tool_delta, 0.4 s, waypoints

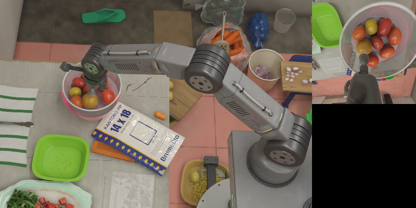R -125 1454 817, -14 99 0, 1 0 100, 40. Base. Camera 2426, 5 88 47, 100 -6 0

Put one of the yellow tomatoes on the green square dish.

R500501530500500500460
